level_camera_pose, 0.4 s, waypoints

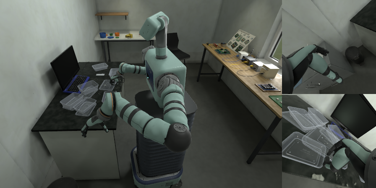R -243 770 1229, -3 99 -13, -97 0 25, 0, tips 14 29 90, 16 45 91, 5 37 56. L -210 578 512, 0 100 0, 98 0 20, 81, tips 13 10 103, 18 -89 104, 3 -90 105. Base. Camera 881, 0 57 82, 100 0 0
R439693557497599487403500525000t500500500i500500500m500500500 L448645378500600500598500520081t500500500i500500500m500500500 B500500500

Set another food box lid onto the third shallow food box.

R443700544500599485401502511000t501503498i501497498 L448645378500600501598500520081
